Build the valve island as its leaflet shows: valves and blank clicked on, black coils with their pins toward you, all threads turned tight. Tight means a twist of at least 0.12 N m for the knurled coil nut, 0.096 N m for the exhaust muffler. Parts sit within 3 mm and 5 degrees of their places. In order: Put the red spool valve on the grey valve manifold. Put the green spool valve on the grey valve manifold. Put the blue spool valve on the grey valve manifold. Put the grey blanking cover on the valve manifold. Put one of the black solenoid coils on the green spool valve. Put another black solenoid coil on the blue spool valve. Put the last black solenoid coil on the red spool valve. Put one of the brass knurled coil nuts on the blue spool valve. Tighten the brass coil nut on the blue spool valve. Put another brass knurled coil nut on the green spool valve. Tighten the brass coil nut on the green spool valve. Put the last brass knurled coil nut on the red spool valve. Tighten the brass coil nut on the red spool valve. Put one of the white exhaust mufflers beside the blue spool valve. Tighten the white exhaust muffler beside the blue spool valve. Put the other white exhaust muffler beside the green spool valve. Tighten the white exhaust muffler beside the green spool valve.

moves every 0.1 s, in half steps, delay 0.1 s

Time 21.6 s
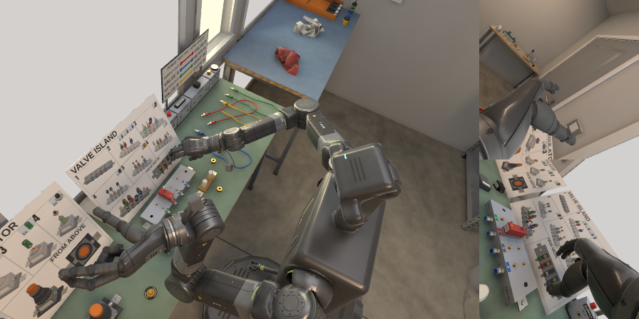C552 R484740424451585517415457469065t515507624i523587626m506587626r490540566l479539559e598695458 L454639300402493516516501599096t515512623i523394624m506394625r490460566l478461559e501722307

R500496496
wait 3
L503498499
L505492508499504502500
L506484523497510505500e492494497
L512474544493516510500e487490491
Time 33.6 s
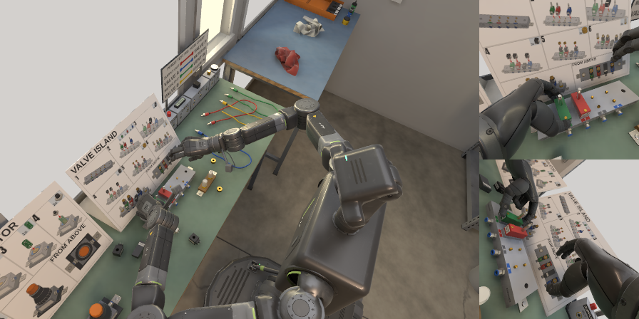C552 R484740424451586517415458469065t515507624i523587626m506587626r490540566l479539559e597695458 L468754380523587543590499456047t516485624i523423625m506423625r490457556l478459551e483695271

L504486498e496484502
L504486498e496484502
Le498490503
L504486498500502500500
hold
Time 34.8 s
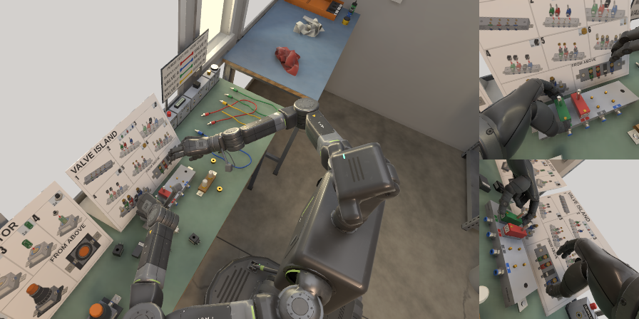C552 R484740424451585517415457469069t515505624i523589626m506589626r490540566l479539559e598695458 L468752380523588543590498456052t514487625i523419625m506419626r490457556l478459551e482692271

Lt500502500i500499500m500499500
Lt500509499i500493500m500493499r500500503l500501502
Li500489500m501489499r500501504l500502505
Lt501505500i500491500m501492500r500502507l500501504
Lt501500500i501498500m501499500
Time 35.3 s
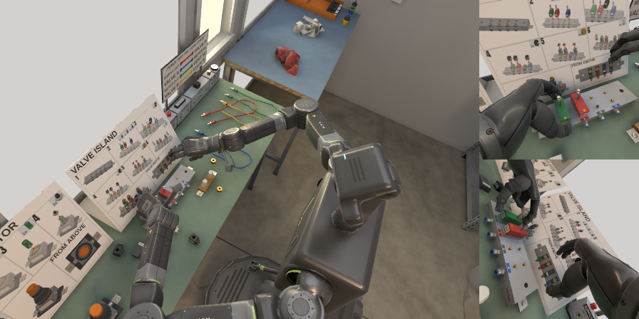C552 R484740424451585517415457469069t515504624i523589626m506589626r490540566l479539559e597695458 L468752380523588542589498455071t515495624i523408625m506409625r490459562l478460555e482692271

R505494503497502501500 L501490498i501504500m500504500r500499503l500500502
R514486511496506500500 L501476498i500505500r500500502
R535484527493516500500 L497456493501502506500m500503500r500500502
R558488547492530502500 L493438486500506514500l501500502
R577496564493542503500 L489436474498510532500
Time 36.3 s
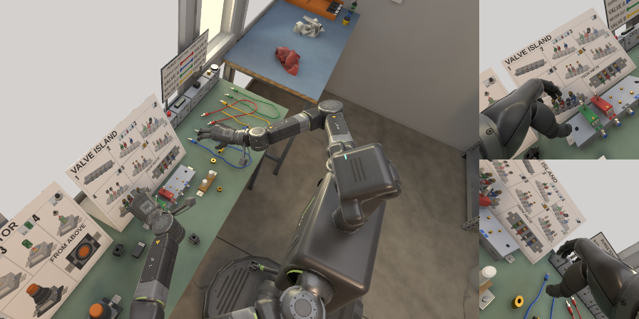C552 R513738450460586532414452520069t515504624i523589626m506589626r490540566l479539559e625692459 L460738367479591536566540436064t515493624i523413625m507414625r490460566l478461559e484686257

R590496582469546504500 L460500429478538552500
R590496585463546502500 L459502431476538541500
R589498586456544498500 L468506443479530529500
R588498588448542495500 L476510463484520521500
R587498587443542492500 L489512481492510512500
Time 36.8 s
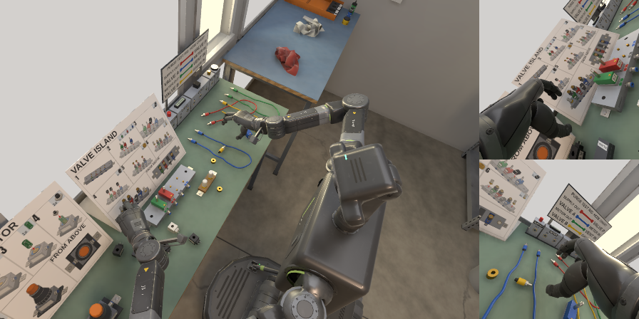C552 R536739470469594514431467565069t515504624i523589626m506589626r490540566l479539559e643677455 L450739352458586528530543415064t515493624i523413625m507414625r490460566l478461559e488681245

R583496585444542490500 L495506492497504505500
R573504571454536490500
R560522555468530491500
R539536535481520492500
R521538519492512495500
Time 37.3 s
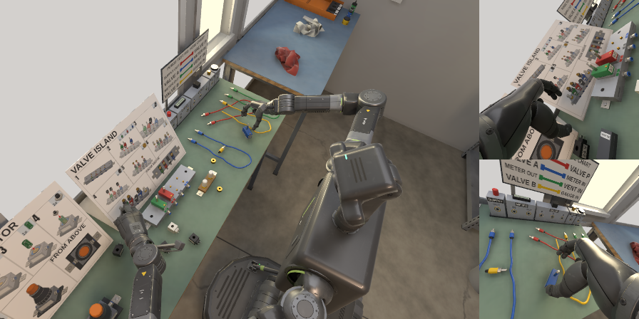C552 R553742486476596489452499588069t515504624i523589626m506589626r490540566l479539559e649671453 L450740352456586528528542414064t515493624i523413625m507414625r490460566l478461559e488682244

R506526506
hold
hold
hold
hold
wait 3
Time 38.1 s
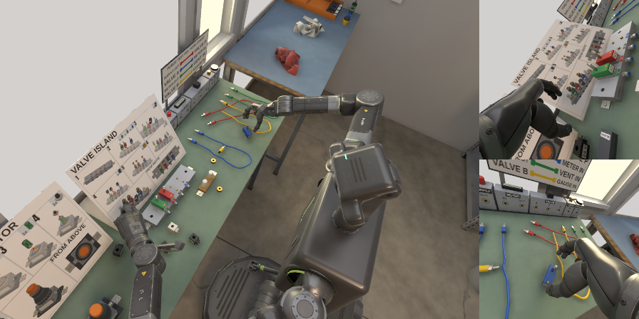C552 R554746487477597488454500589069t515504624i523589626m506589626r490540566l479539559e648672453 L450740352456586528528542414064t515493624i523413625m507414625r490460566l478461559e488682244

R501498498
hold
L498500499
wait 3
R499512497500502500500
R498528499
R498542499500502500500
R500544500
R501540498500502500500
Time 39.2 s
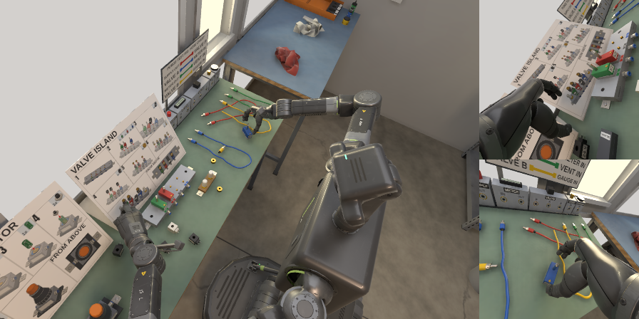C552 R553752487477597488455500589069t515504624i523589626m506589626r490540566l479539559e646674454 L450740352456586528528542414064t515493624i523413625m507414625r490460566l478461559e488682244

R501534498t500503500i500498500m500497500
R499524497t500508500i500492500m500492500
R499518497t500512500i500489500m500488500
Rt500511500i500489500m500488500
Rt500510500i500488500m500495500
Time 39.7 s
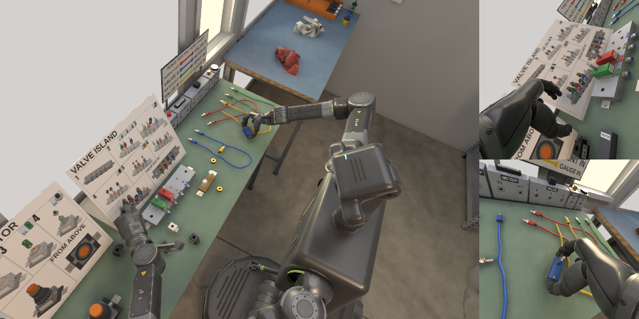C552 R553760487477597488456500590052t515513625i523580626m506580626r490540566l479539559e644677455 L450740352456586528528542414064t515493624i523413625m507414625r490460566l478461559e488682244

Rt501508499i500497499m500496498
Rt502529494i499488498m500487496r500500498l500501498
Rt505547484i498479495m500477492r500500497l501500497
Rt505551480i498475494m499475491l501501497
Rt505552478i497471492m499472489r500500497l501501497
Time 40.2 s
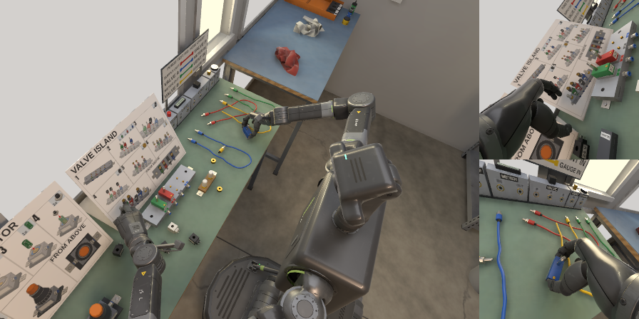C552 R554760487477597488456500590047t515516624i524578625m506578625r490540563l479539557e644677455 L450740352456586528528542414064t515493624i523413625m507414625r490460566l478461559e488682244

Rm499471489r500500497
Rl500500498
Ri498471492r500500497l500500498
hold
Rr500501497l500501498
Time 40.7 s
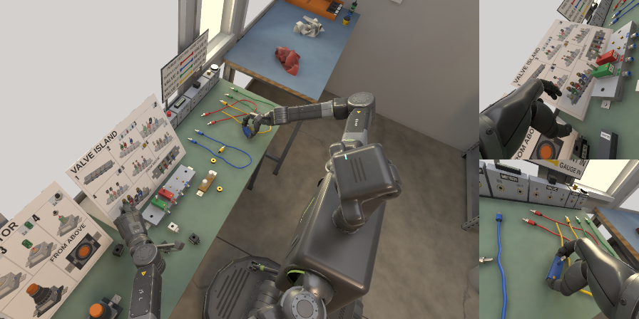C552 R554760487477597488456500590047t515516625i524578625m507578625r490540559l479540553e644677455 L450740352456586528528542414064t515493624i523413625m507414625r490460566l478461559e488682244

hold
R497500501
Rt506551478r499501499l500501499
hold
hold
R500486500m498471490r500501499
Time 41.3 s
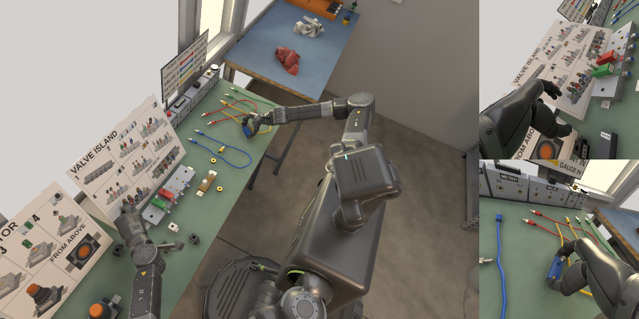C552 R553760487477597488456500590047t515516625i524578625m507578625r490542557l478542551e644677455 L450740352456586528528542414064t515493624i523413625m507414625r490460566l478461559e488682244

R499472497
R498456496
R494448491502498501500
R481436481503496502500
R471434467508492503500
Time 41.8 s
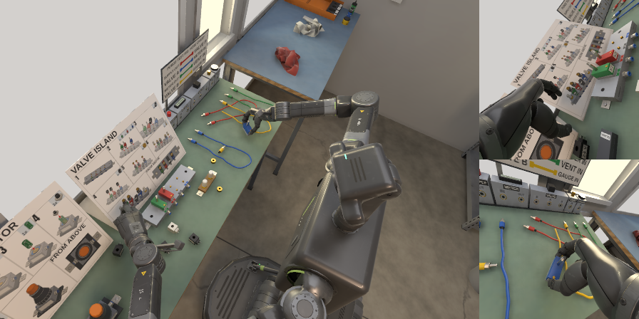C552 R552750486476597489455499589047t515516625i523578625m505578626r490542556l478542551e646674454 L450740352456586528528542414064t515493624i523413625m507414625r490460566l478461559e488682244

R452442442520488506500
R437458421533486512500
R425476406546486518500
R422490404552486519500
R417496403548484517500e421580518
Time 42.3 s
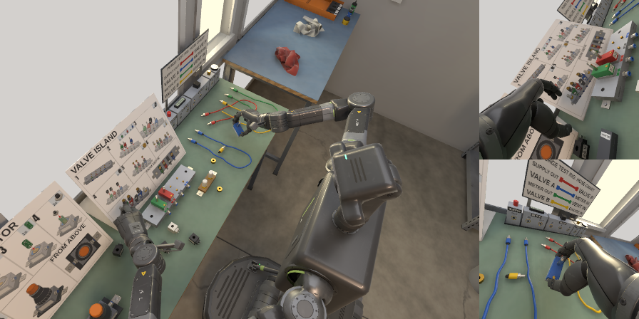C552 R536741468467593515447469579047t516516625i523578625m505578626r490542556l478542551e640681456 L450740352456586528528542414064t515493624i523413625m507414625r490460566l478461559e488682244

R414498401540482512500e408584514
R413496403527482503500
R415498407513480494500
R416496410503478488500
R416496410495478485500e398540491
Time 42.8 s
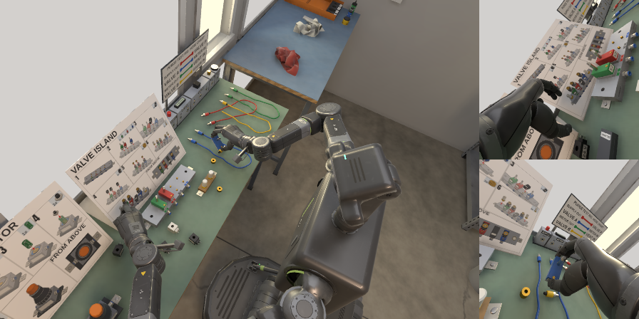C552 R514741445462589527436454561047t516516625i523578625m505578626r490542556l478542551e616699458 L449740352456586528528542414064t515493624i523413625m507414625r490460566l478461559e488682244

R413496410480476480500e398520491
R412496415465472473500e401502491
R415494418455470471500t504552478m500472490e408494488
R420494422451472473500e414492485
R430496431458476480500
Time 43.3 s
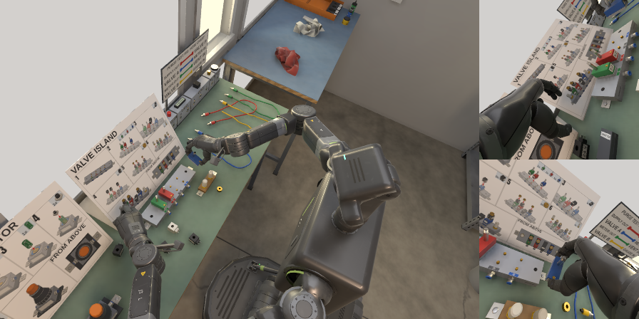C552 R493741423480598493416487553047t515516625i523578625m506578626r490542556l478542551e592701455 L449740352457586528528542414064t515493624i523413625m507414625r490460566l478461559e488682244

R439500439470480488500
R456516455483486494500
R472532470492492497500
R488538485497496501500
R499534494
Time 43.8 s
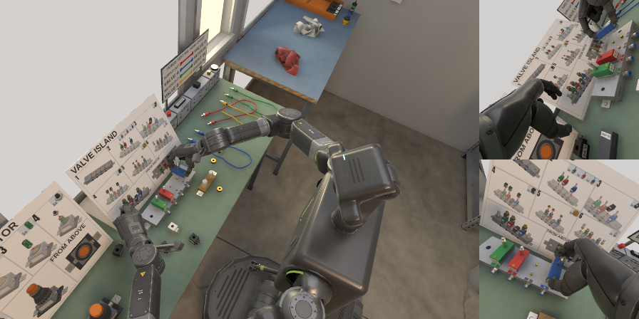C552 R483747412489597476410500543047t515516625i524578625m506578626r490542556l478542551e581704450 L449740352457586528528542414064t515493624i523413625m507414625r490460566l478461559e488682244

R503520499
hold
hold
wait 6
R503496502
hold
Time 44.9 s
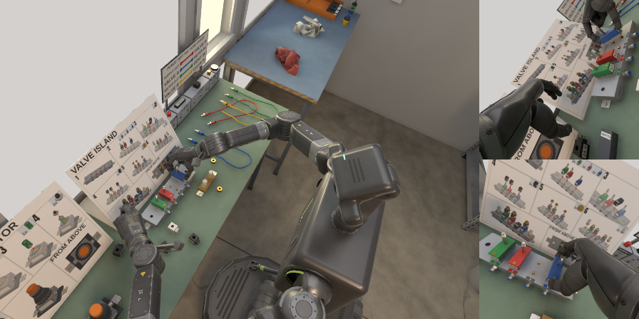C552 R483749412488596477410500544047t515516625i524578625m506578626r490542556l478542551e581706450 L449740352457586528528542414064t515493624i523413625m507414625r490460566l478461559e488682244

hold
hold
R503506499501502498500
R504516500499504497500
R504520500
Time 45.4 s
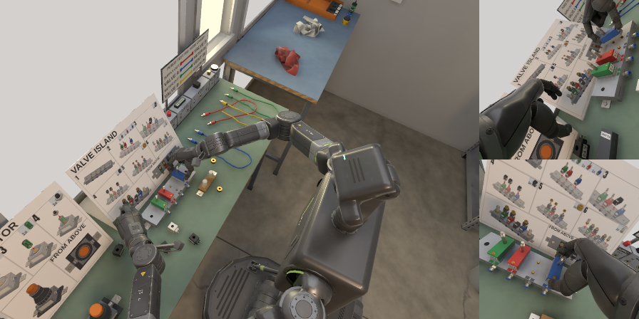C552 R483751412489597477411501545047t515516625i524578625m506578626r490542556l478542551e581706450 L449740352457586528528542414064t515493624i523413625m507414625r490460566l478461559e488682244

R504514500
R503506499
R503502499
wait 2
R501510498
R502518497
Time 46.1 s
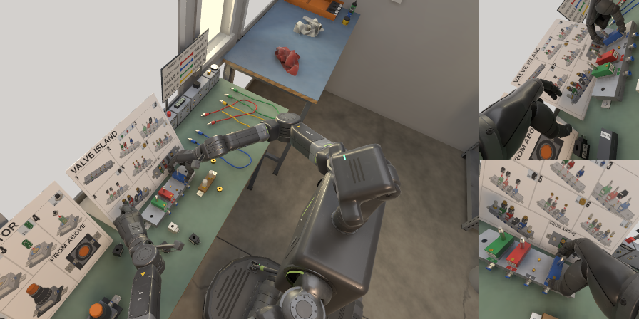C552 R483753412489597476411501545047t515516625i524578625m506578626r490542556l478542551e582707449 L449740352457586528528542414064t515493624i523413625m507414625r490460566l478461559e488682244

R502526497
R502532497e496506495
R502534497
R502530497
R504518498500500496500
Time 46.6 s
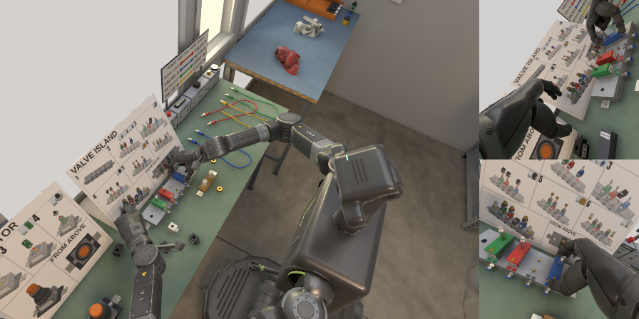C552 R483754412487596477411499545047t515515624i524577625m506577625r490542556l478542551e582707449 L450740351456586528528542414064t515493624i523413625m507414625r490460566l478461559e488682244

R504506498
R503496499
R504488500
R506486499
hold
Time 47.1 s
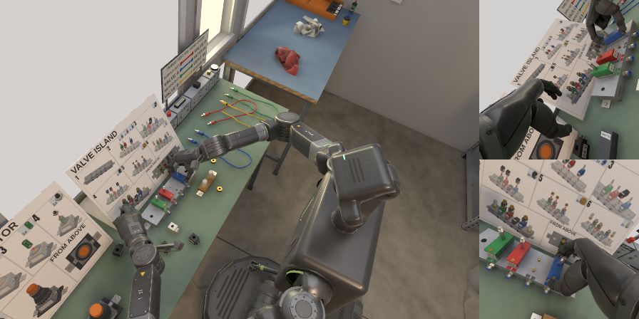C552 R483753412490597477411501545047t514515625i524577625m506578625r490542556l478542551e581707449 L449740352457586528528542414064t515493624i523413625m507414625r490460566l478461559e488682244

hold
R503488499t504541487i498479495m499478493
Rt501515498i499493499m500492498
Rt500499500i500501500m500501500
Rt500499500i500501500
Rt500498500i500501500m500501500
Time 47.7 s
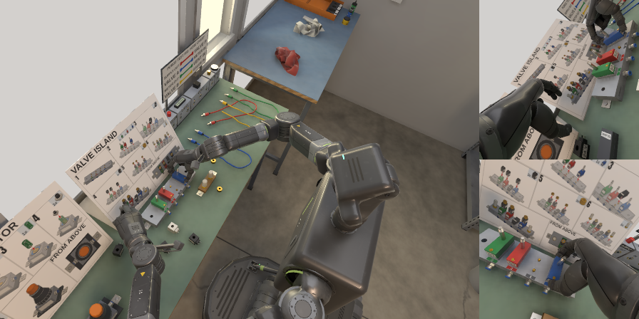C552 R483753412489597477411501545051t514514625i523580625m506580626r490542556l478542551e581706450 L449740352457586528528542414064t515493624i523413625m507414625r490460566l478461559e488682244

Rt500498500i500501500m500501500
Rt500495500i500505500m500504500r500499501l500499501
Rt501491499i500511500m500511499r500497503l500500503
Rt501494499i500509500m500509499r500498506l500499503
Rt501498500i500503500m500503500l501497504
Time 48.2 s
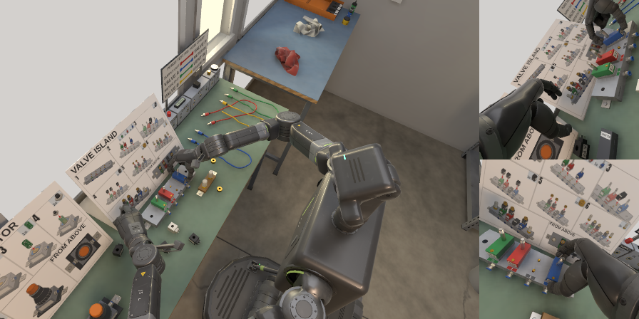C552 R484752412489597477411501545066t515507624i524588626m506588626r490540558l478541553e581706450 L449740352457586528528542414064t515493624i523413625m507414625r490460566l478461559e488682244

R503496499i500498500m500497500r500500503l501498505 L502494501
R503482499i500496500r500500502l500500503 L500482500e498484503
R500464496502498501500t500498500i500501500m500501500r500500502l500501503 L501464498e499470497
R495444482505488508500i500501500r500500502l500500502 L500436493e503452492
R491438463509478515500i500502500r500500502 L497410486500496500500e508436484
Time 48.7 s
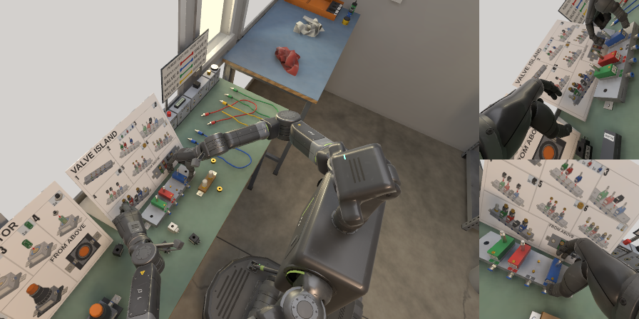C552 R483748412489597477410500544068t515505624i524588625m506588625r490540564l478540558e581704450 L449736351457586528528542414064t515493624i523413625m507414625r490460566l478461559e488676243

R484452440516464530500r500500502 L490396472500492500500e516426475
R480476420525454542500e497504498 L482396455500490500500e526428464
R480494413531452551500l501500500e498536484 L468416432500484500500e536446452
R479500410536452552500 L460440415500480500500e541472443
R477500404540448545500 L454468401500476500500e544494440
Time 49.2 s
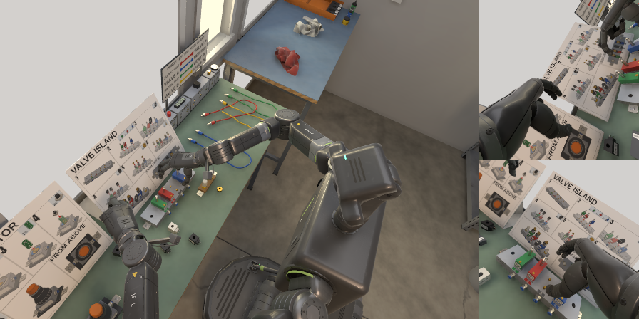C552 R477740393461592490408461503070t515504624i524589625m506590625r490540566l479539560e579708448 L442712338453585523538543418064t515493624i523413625m507414625r490460566l478461559e496662233

R472500396545444537500 L454486401500476500500e540502450
R466500387550438525500 L457498408500478500500
R464500383553436513500 L463502424499482502500
R461496387551438495500 L476506449499488502500
R465496396546442480500e374346437 L488510471499492502500
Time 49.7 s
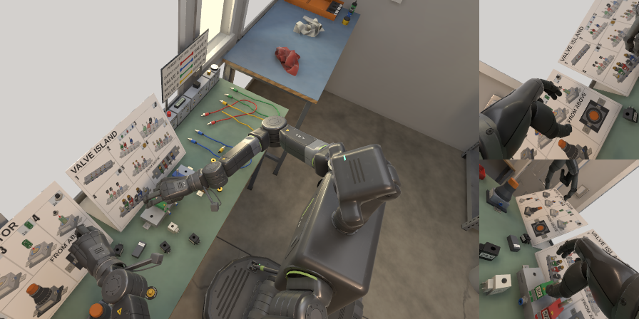C552 R468740368447585502428456446070t515504624i524589625m506590625r490540566l479539559e560700439 L433711318450585516550543425064t515493624i523413625m507414625r490460566l478461559e504665223

R472494422534454477500e394336429 L496508488
R480494446521466478500 L500502496
R487496461516474479500
R486494462515478481500e455418423
R483498460515476484500e461466427
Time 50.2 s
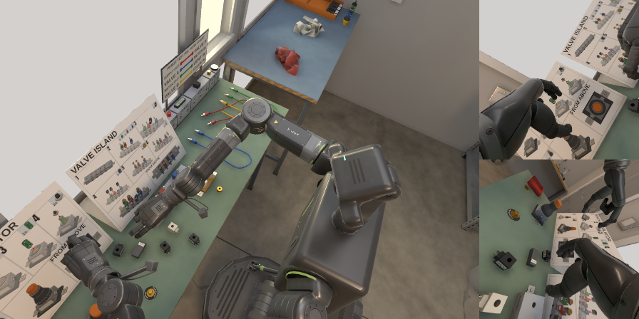C552 R462740351461592508447485417070t515504624i524589625m506590625r490540566l479539559e540668420 L431713315449585514552543426064t515493624i523413625m507414625r490460566l478461559e504665222

R482520450516470486500e464526434
R484536447517468489500e472568444 L502496501
R493544462512478493500e483578463
R500532486e495554485
R503516499
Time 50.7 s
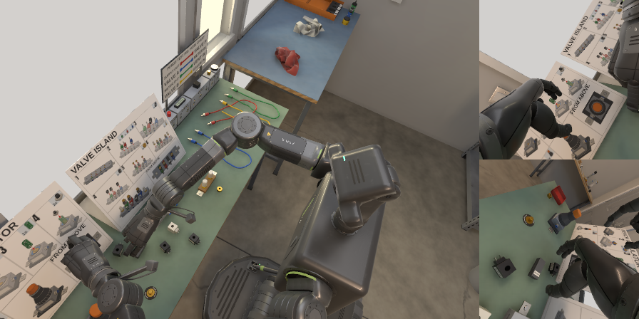C552 R458747341468594512465500406070t515504624i524589625m506590625r490540566l479539559e535679409 L431713315449585514552543426064t515493624i523413625m507414625r490460566l478461559e504665222

hold
hold
R503498499500498500500
hold
hold
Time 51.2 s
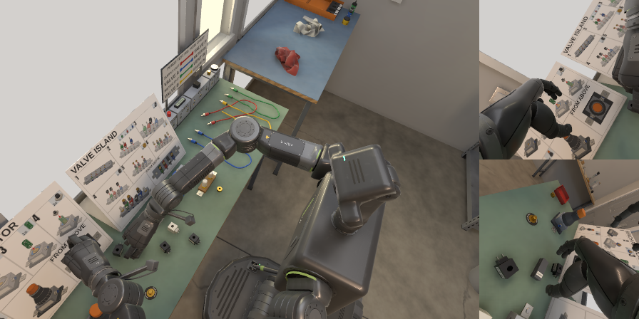C552 R458749341468594512466500406070t515504624i524589625m506590625r490540566l479539559e535680409 L431713315449585514552543426064t515493624i523413625m507414625r490460566l478461559e504666222

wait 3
L505496503
L507496504
hold
L503496502
hold
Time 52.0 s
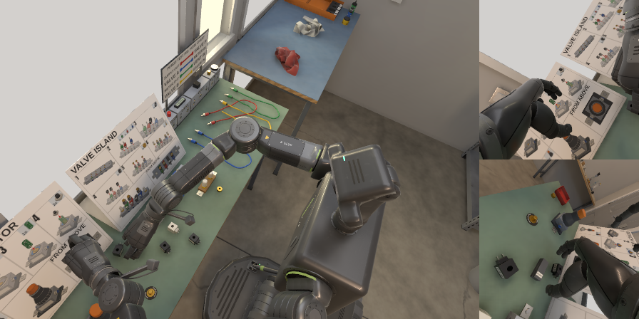C552 R458749341468594512466500406070t515504624i524589625m506590625r490540566l479539559e535680409 L432713315449585514552543426064t515493624i523413625m507414625r490460566l478461559e504665222

hold
R503512502e501520498
R503528502e504538498
R503540502e505544496
R502542501e506546494
R502540501499500502500e508548495
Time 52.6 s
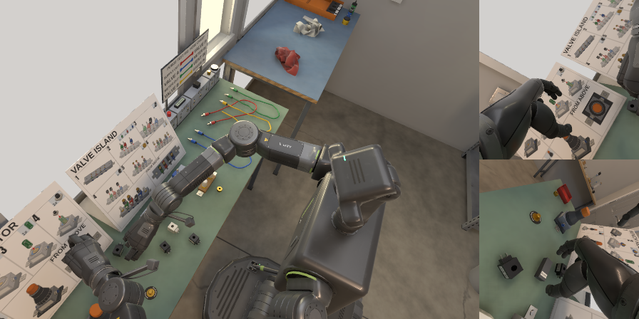C552 R458756341468594512466500406070t515504624i524589625m506590625r490540566l479539559e536688409 L432713315449585514552543426064t515493624i523413625m507414625r490460566l478461559e504665222

R502534501t500503500i500498500m500497500e509548494
R503524502t500509500i500492500m500492500e507538493
R504516500t500513500i500488500m500488500e504528493
R502508501t500512500i500488500m500488500
Rt500510500i500488500m500488500
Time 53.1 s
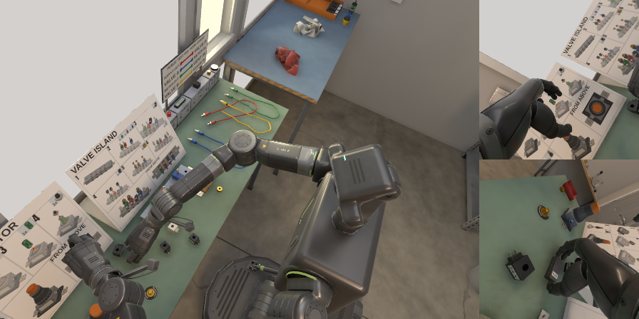C552 R458762341468594512465500406052t515513624i524580626m506580626r490540566l479539559e537697408 L432712315449585514552543426064t515493624i523413625m507414625r490460566l478461559e504665222

Ri500497500m500496499
Rt502530494i499488498m500488496r500501498l500500498
Rt505549483i498480495m499480492r500500497
Rt506552479i498476493m499477491l501500497
Rt507553477i497472492m499473490r500500497
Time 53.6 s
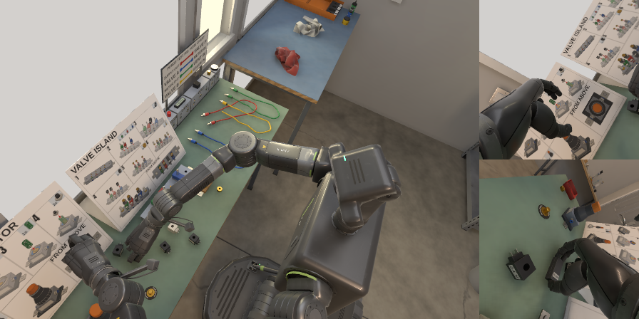C552 R458762341468594512465500406047t515516624i524578626m506578625r490540563l479539557e537697408 L432712315449585514552543426064t515493624i523413625m507414625r490460566l478461559e504665222

Rr500500497l501501497
Rr500500497
Rt506552477i498471492m500472490r500500497l500500498
Rr500501497l500500498
R503492499
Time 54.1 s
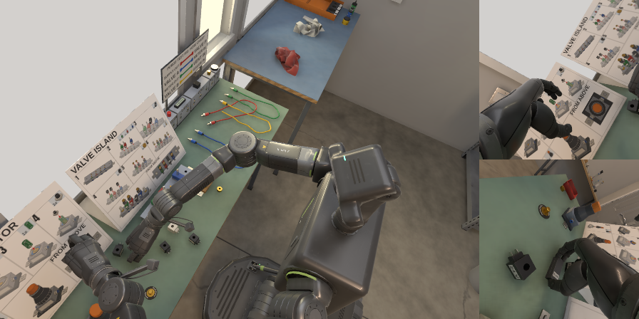C552 R458762341468594512465500406047t515516624i524578625m506578625r490540560l479540554e537697408 L432713315449585514552543426064t515493624i523413625m507414625r490460566l478461559e504665222

R504478500
R503462502500502500500r500501498l500501498
R502450504
R505438508497506501500
R507428514496510500500r499501499l500501499
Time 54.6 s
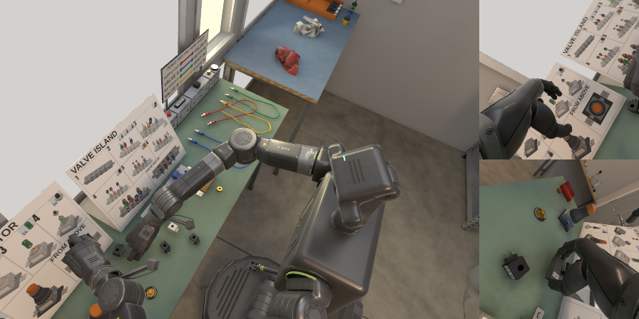C552 R459753342468594512464499407047t515516625i524578625m507578625r490541557l479541551e537692411 L432713315449585514552543426064t515493624i523413625m507414625r490460566l478461559e504665222

R511418531490520505500
R518410552480534516500
R528420568468542527500
R533442571458544535500
R533464574452548533500
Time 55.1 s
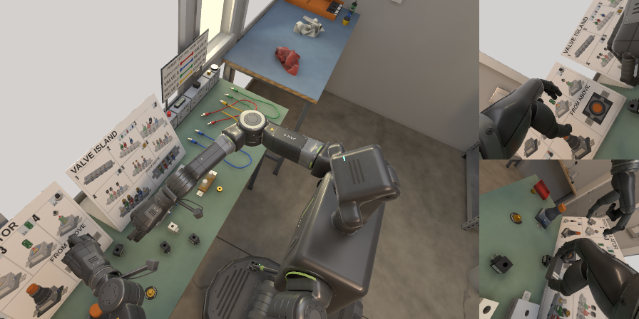C552 R462735352458591506444479420047t515516625i524578625m507578625r490542556l478542551e549690431 L432712315449585514552543426064t515493624i523413625m507414625r490460566l478461559e504665222

R533478586450554525500
R533486596455562511500
R533494600461568494500
R529498595472570477500t507552477r500501500
R523500582487566465500
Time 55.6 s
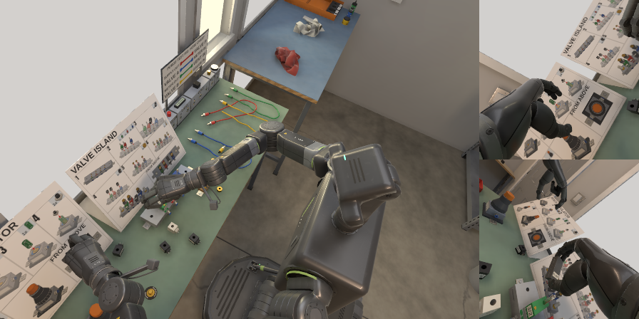C552 R470731374448586498419450470047t515516625i524578625m507578625r490542556l478542551e569714439 L432712315449585514552543426064t515493624i523413625m507414625r490460566l478461559e504665222

R518500569501560455500
R514502556509554449500e440460478
R513506554517552449500
R513516554523552450500
R514532552524550456500
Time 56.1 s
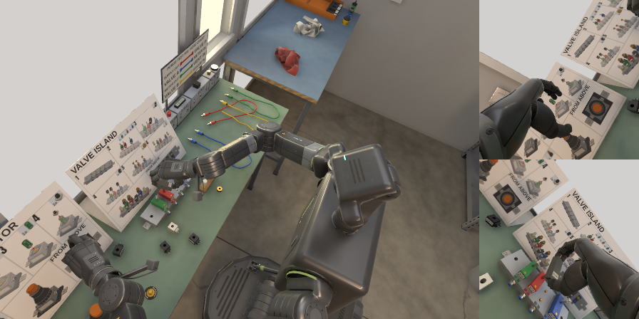C552 R475732391487597519402484515047t516516625i524578625m507578625r490543556l478542551e557706433 L432713315449585514552543426064t515493624i523413625m507414625r490460566l478461559e504665222

R516552546521544468500
R515566539516536479500
R513568525509522489500
R507560512505510496500e502518489
R505548503
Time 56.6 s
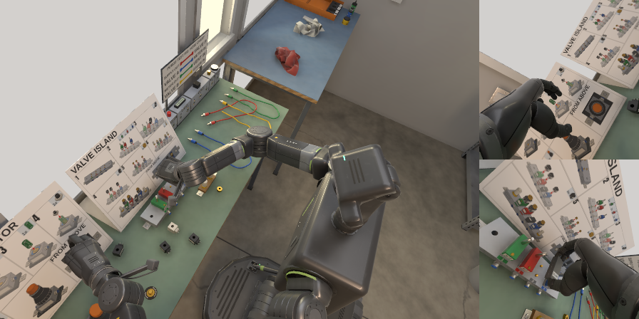C552 R478746401515594530410500543047t516516625i524578625m507578625r490543556l478542551e554709427 L432713315449585514552543426064t515493624i523413625m507414625r490460566l478461559e504665222

R503532499
R503516499
hold
R502498501
hold
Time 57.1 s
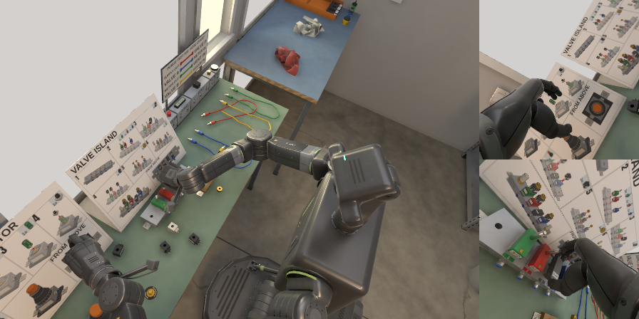C552 R478752401515594531410500544047t516516625i524578625m507578625r490543556l478542551e554711427 L432713315449585514552543426064t515493624i523413625m507414625r490460566l478461559e504665222

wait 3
R502506501
R500516500501502498500
R501520498
R501516498
R502508501
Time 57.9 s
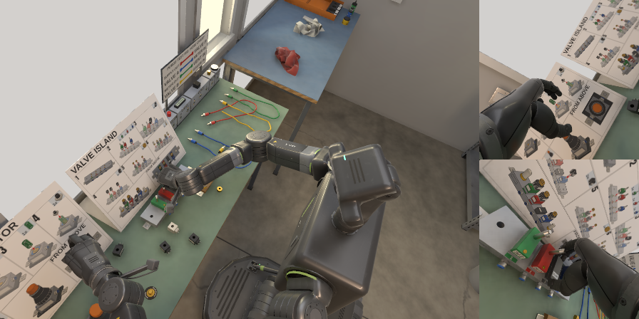C552 R478755401516594531410501545047t516516625i524578625m507578625r490543556l478542551e554712426 L432713315449585514552543426064t515493624i523413625m507414625r490460566l478461559e504665222

hold
hold
hold
R503508502
R505516503
R505522503
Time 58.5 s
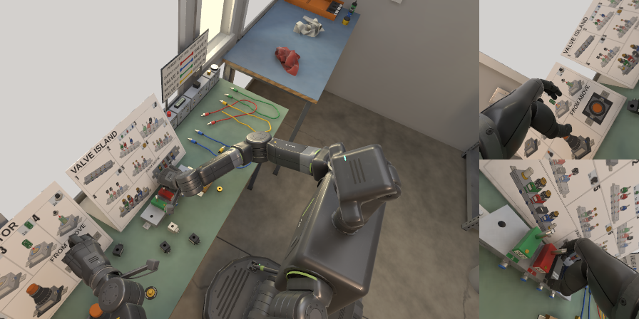C552 R478756401516594532410500544047t515516624i524578625m507578625r490543556l478542551e554712425 L432712315449585514552543426064t515493624i523413625m507414625r490460566l478461559e504665222

R506526506
R506526506
R506522506
R504514505
R503504502
R503496502
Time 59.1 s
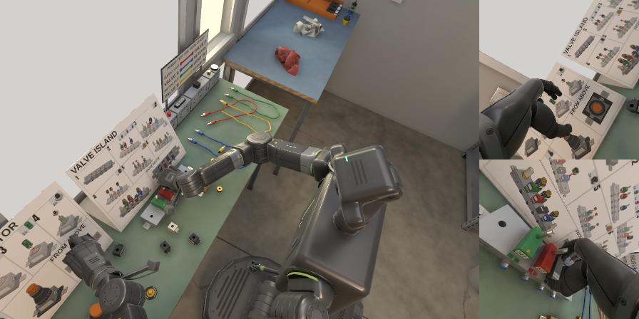C552 R478756401515594532411500545047t515515624i524577625m507578625r490543556l478542551e554713425 L432712315449585514552543426064t515493624i523413625m507414625r490460566l478461559e504665222

R502488501
R503488499t505552477
R503488499
hold
hold
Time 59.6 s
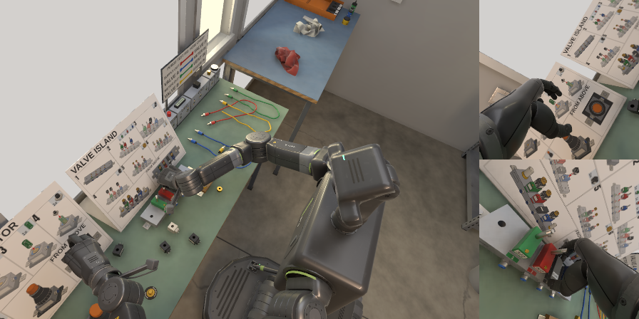C552 R478756401516594531410501544047t516516624i524578625m507578625r490543556l478542551e554713426 L432713315449585514552543426064t515493624i523413625m507414625r490460566l478461559e504665222

Rt501529493i498485497m499485496
Rt500499500i500499500m500499500
Ri500501500m500501500
Rt500499500i500501500m500501500
Rt500499500i500502500m500502500
Rt500498500i500502500m500503500
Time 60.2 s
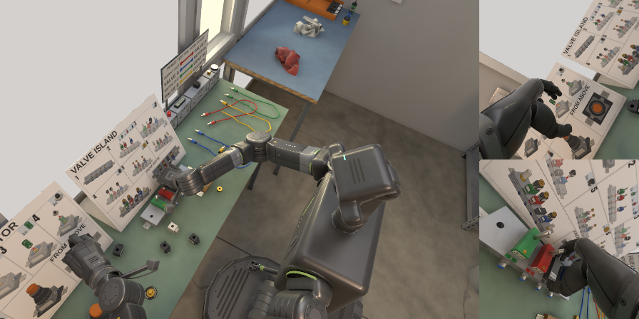C552 R478754401516594532410500545053t516513625i525580625m508580626r490543556l478542551e554712426 L432712315449585514552543426064t515493624i523413625m507414625r490460566l478461559e504665222

Rt500492500i499508500m500507500r500498503l500499503
Rt499493500i499510500m499508500r500497504
Rt499496500i499506500m499505500r500500505l501498506
Ri500501500m499500500r500500503l500499504
R502490501t499501500i500497500r500500502l500500503
